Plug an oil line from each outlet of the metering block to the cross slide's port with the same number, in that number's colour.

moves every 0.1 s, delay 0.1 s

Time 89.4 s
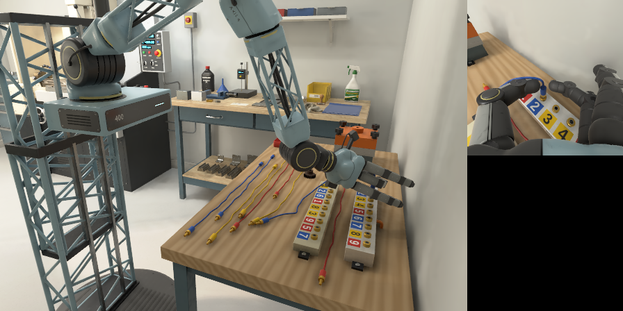C521 R604594456588538527529499404019t500477659i530607670m500519661r470606670e493464425

Ri500515489m500501499r500514490
Rt500501500i500505495r500512491
Rt500501500i500503497
Rt500503500i500507494m500498500r500506495
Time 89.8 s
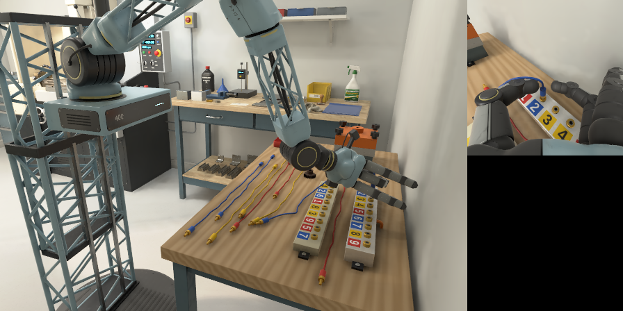C521 R604594456588538527530499404020t500477658i530618663m500520660r470622660e493464425

Rt500505500m500495500
Rm500495500
Rt500504500m500495500
Rt500503500m500495500r500502498
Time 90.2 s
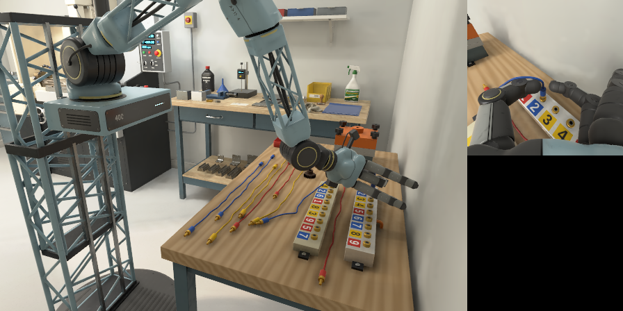C521 R604594456588538527530499404012t500481658i530624658m500516660r470623659e493464425

Rt500503500m500495500
Rt500504500m500495500
Rt500504500m500495500
Rt500504500m500495500
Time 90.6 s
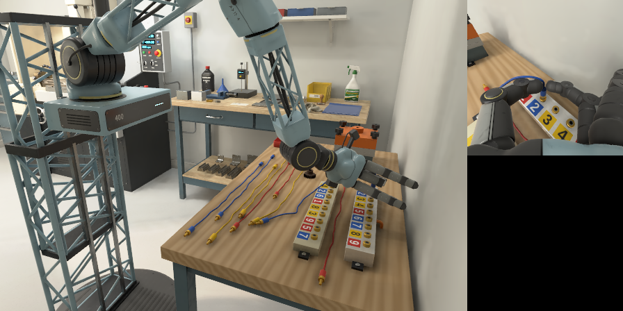C521 R604594456588538527530499404002t500485658i530625657m500510660r470622660e493464425

Rt500504500m500495500
Rt500505500m500494500
R500504500t500505499m500494499
R500508500t500502498m500497498
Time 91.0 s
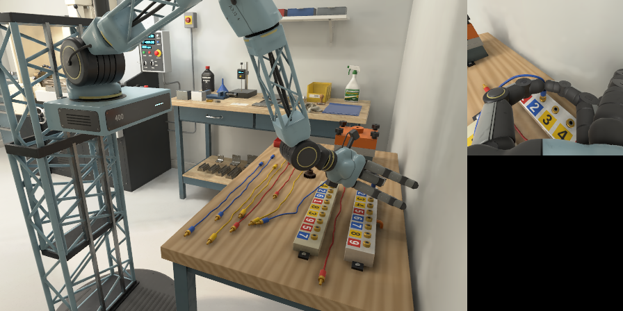C521 R604594456588538527530499404000t500487660i530625657m500508662r470622660e493464425

R500511500t500509494i500498502m500486491r500501499
R500512500t500515490i500495505m500476483r500497502
R499513500t500519487i500491508m500470477r500494505
R499514500t500519487i500491507r500492506
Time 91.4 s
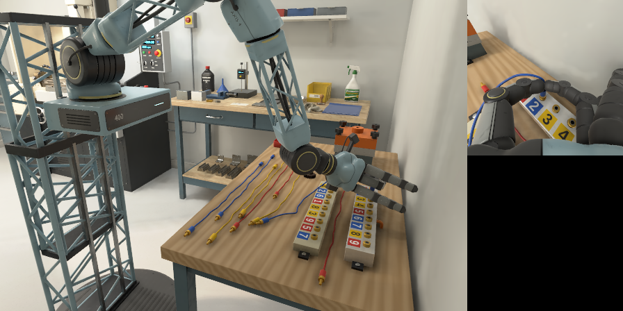C521 R604597456589538527530499404000t500488659i530620661m500507661r470616664e494467425

R499515500i500492506r500494504
R499517500i500492506r500496503
R498517500i500492505r500499501
Ri500492505
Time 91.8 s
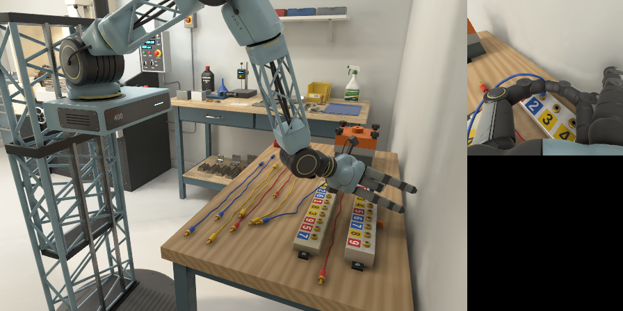C521 R604598456589537527530499405000t500488658i530612668m500507661r470607671e495468425

hold
Ri500494503
R498515500t500518488i500495503m500471478
R498507500t500511492i500502499m500480485r500504497
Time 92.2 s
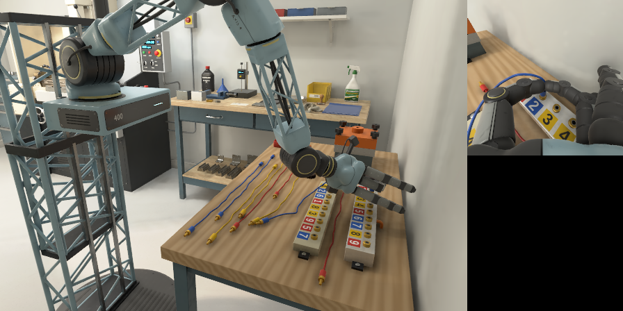C521 R604598456589537527530499404000t500488658i530603672m500507661r470609670e495468425

R497499500t500498497i500515490m500499495r500507495
R493492498t500488501i500516489m500513499r500514489
R488487497t500487500i500514490m500516499r500512490e490487495
R486480495t500488501i500511491r500509492
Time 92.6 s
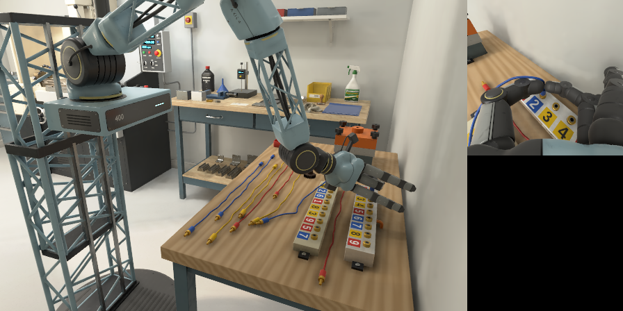C521 R602595455588538527529499404012t500481658i530617663m500516659r470620661e492464425

R484475494499500501500m500507501
R482472494498499505500t500498500i500505496r500505496
R480472493496498509500
R477477491495498512500
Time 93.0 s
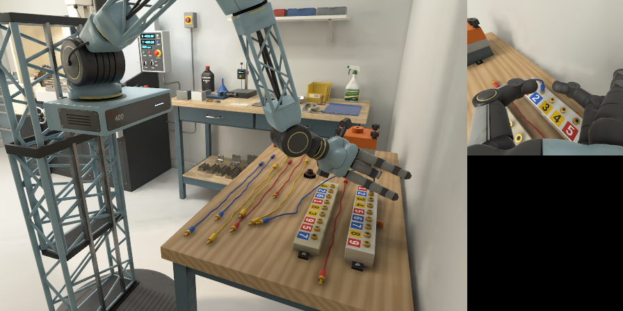C521 R594583452585545526530498405025t500475658i530625657m500523660r470623658e484449427

R473485490494497513500
R470492489493497515500e474470503
R468497488492497517500
R468499488492497518500
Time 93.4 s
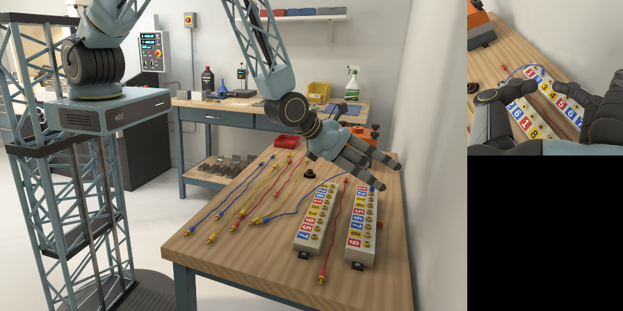C521 R581579448573564524534495406025t500475658i530625657m500523660r470625657e473435429

R471500490492497517500
R478500491493498514500
R484501494494498511500
R487501496495498509500
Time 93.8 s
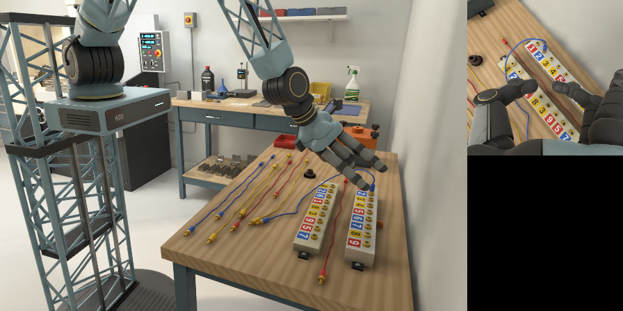C521 R571580444557580518539493408025t500475658i530625657m500523660r470625657e463431423

R488500495495499508500e476516459
R483500493494499510500e479515467
R477500494493498514500e484512476
R474501493491497516500e491506488
